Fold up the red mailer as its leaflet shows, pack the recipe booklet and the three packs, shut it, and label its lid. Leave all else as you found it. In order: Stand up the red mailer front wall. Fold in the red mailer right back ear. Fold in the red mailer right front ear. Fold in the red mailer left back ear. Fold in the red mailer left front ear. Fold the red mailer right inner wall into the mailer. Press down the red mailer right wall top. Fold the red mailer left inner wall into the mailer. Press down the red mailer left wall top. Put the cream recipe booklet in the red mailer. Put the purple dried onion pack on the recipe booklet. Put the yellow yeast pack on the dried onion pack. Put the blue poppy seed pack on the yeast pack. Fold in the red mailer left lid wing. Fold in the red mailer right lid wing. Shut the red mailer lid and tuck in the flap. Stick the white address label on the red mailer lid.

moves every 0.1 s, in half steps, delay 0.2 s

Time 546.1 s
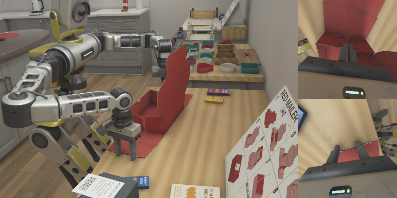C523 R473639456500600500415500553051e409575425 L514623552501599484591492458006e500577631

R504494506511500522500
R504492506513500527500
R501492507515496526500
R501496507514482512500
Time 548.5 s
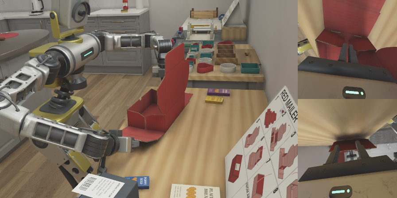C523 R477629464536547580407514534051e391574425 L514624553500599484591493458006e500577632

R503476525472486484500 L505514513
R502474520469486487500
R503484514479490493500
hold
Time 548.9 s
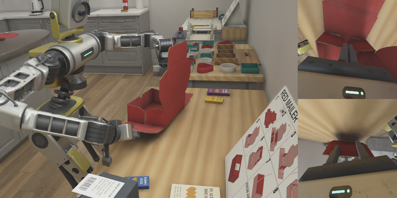C523 R477624469535557575407530521051e389572425 L515623555501599484591493458006e499577634

R500500504500498500500
hold
R501502503
R500510496510504506500
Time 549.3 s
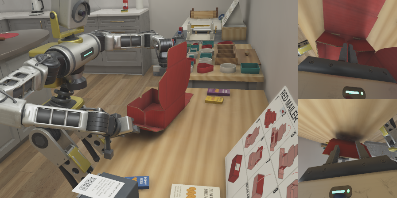C523 R477623470534559573407532518051e389572425 L515623555501599484590493458006e499577634

R495528481532516517500
R494534478539520520500
R498514495516508504500
R502490516487494490500
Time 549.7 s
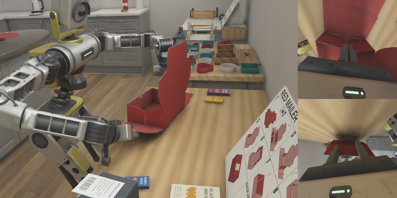C523 R476628467537547580407518532051e390573425 L515623555501599484591493458006e499577634

R503476525469486485500
R507470525462480478500
R519466527456468456500
R536466534452456437504
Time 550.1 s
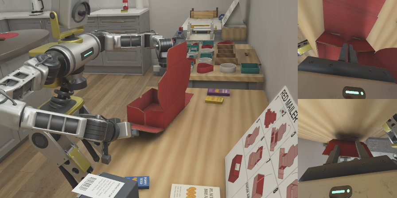C523 R477623472536560572409538514051e388571425 L515623555501599484590493458006e499577634

R545472542451448430500
R552482547454448429514
R557494552458450433500e552512494
R560500555461454438509e564514498 L500514504
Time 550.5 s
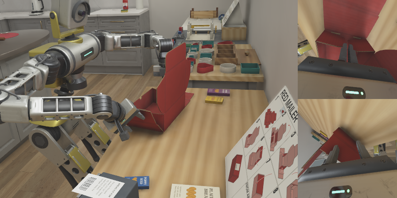C523 R487617481543564564443574464066e394573425 L515624555501599484591493458006e499577634

R561498562459460446500e571520501
R552504567456470465500e584520506
R539514562449488488500e599502513
R529522551442502504497
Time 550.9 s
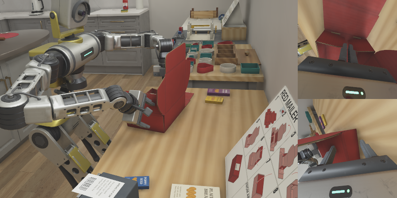C523 R498617492548566558481572434075e409577425 L515624555501599484591493458006e499577634

R519532543434514512500
R510546532428524518491
R503552519432528517500
R497554503442528515484
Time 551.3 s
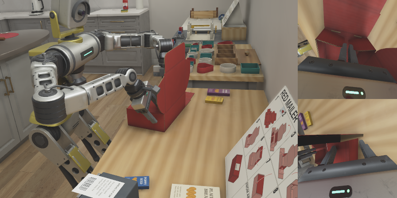C523 R502623501545587518472533410066e436575433 L515624556501599485591493458008e499577634

R492546488459520511500
R491536481476512505482
R489526478488506502500
R488516476496502500482
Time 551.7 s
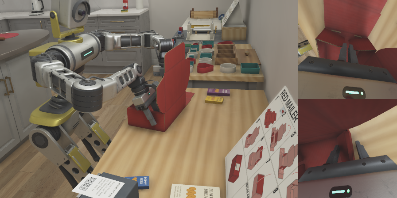C523 R501633500539591483458501409032e452576443 L515624556500599485591493458007e499577634

R491510479
R493508484499502502485
R496508488
hold
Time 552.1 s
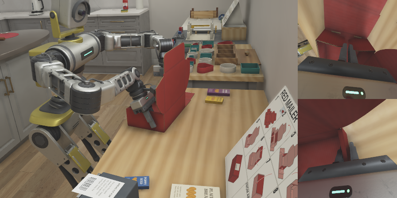C523 R499634498539590481457500410009e450576442 L515624555500599484591493458006e499577634

L503512503502498501500
R497508492
hold
L501514503
hold
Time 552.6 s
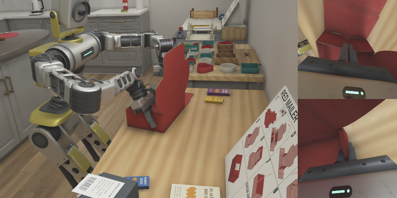C523 R499634498539590481457500410009e450576442 L515624556500599484591493459006e499577634

L501512503502500501500
hold
R497508492501500503508
R498516495
R500526500
R500538500
R502544501
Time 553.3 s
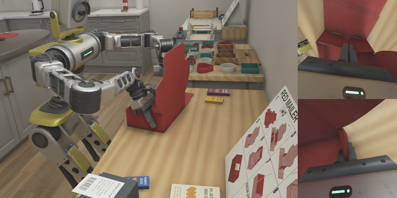C523 R499635498539590481456500410009e450577442 L515624555500599484591493459006e499577634

R500542500
R500540500500498500510 L501514503
hold
hold
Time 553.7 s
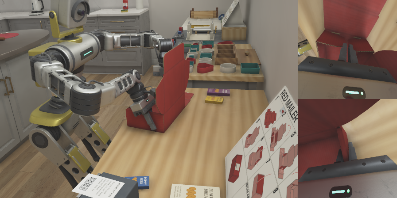C523 R499637498537591482457500410018e450578442 L515623556501599484591493459007e499577634

R502532496
hold
R502532494495500496491
hold
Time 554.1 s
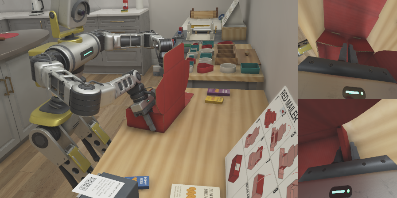C523 R499637498537592484457501410019e450578442 L515624556501599484591493459007e499577634

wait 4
R503532497
hold
hold
hold
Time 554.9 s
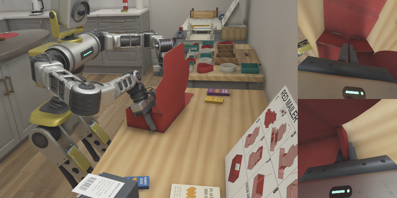C523 R499637498536592483457500410011e450578442 L515624556501599484591493459007e499577634

hold
R503520497 L501494503
R503510497496500494497 L501474503
R503508497 L500454500
L498446504502498501518
R503506497 L481460531506486502500
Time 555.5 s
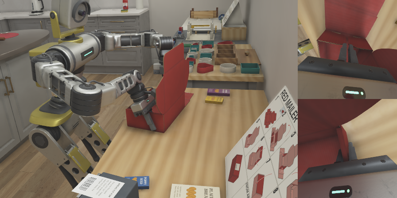C523 R499637498536592483457500410010e450578442 L515618556500599484591494459007e500575634

R503504497 L461480562508472506522
R503502493496496494500 L459494578508468506500
R503502488498492495500 L470502583510470506503
R499504482498486495500 L492518583509478504500
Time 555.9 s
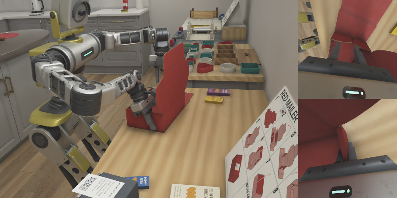C523 R499637497537592483459500409009e449578442 L508612569499599490597498477044e496572643

R498504480498480495500 L511532583509486499504
R497504475497478497500 L523542581509492499500
R497504475498480495500 L526544578509494499500
R497504481500484496500 L523548570509494499500
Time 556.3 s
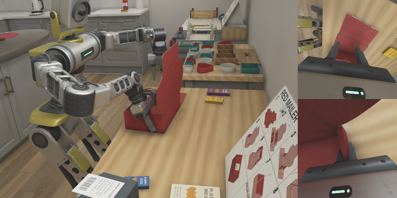C523 R498636493539591488471500404009e444576437 L511619587500600496599500487048e487573655

R499506487500488496500 L519550558507494499500
R501508492498492495500 L512546533
R502510496 L505536513500498500503
L503522503500500500500
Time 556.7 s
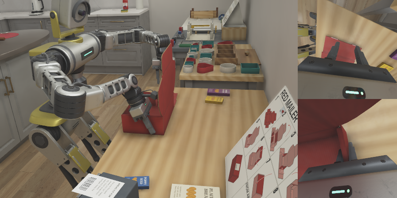C523 R497636491540591491478500402009e440576435 L514629597500600500599500490049e481575661

hold
hold
hold
hold
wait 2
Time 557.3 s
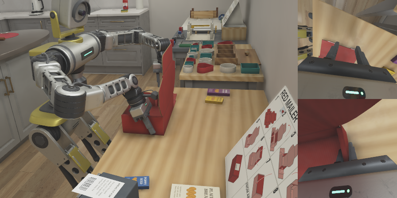C523 R497637491539592491478500403009e440576435 L514631598500600500599500490051e480576661

L499498497
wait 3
L504532502e500502500
L505558504
L503548499
